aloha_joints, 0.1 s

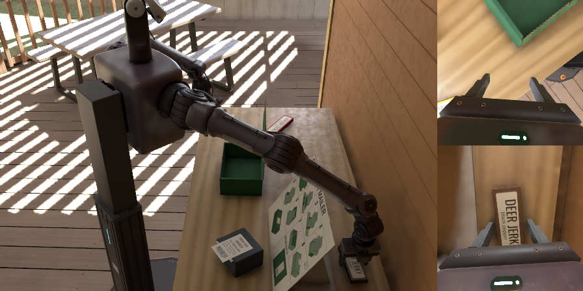R joints 65 66 -120 37 -36 43 28, 390 -660 819, 13 18 -98, 81 -59 0, 70. L joints 89 51 -117 104 -47 0 54, 460 175 903, 7 -28 -96, -100 -8 -5, 85. Torso joints 820. Base. Camera -539 -1164 1950, 50 66 -56, 78 -62 -2
[1.555, 0.897, -2.049, 1.808, -0.827, 0.000, 0.941, 0.77, 1.133, 1.152, -2.094, 0.649, -0.636, 0.752, 0.493, 0.63, 0.820, 0.000, 0.000, 0.000]

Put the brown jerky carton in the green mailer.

[1.555, 0.897, -2.049, 1.808, -0.827, 0.000, 0.941, 0.77, 1.127, 1.145, -2.096, 0.638, -0.634, 0.758, 0.495, 0.61, 0.820, 0.000, 0.000, 0.000]
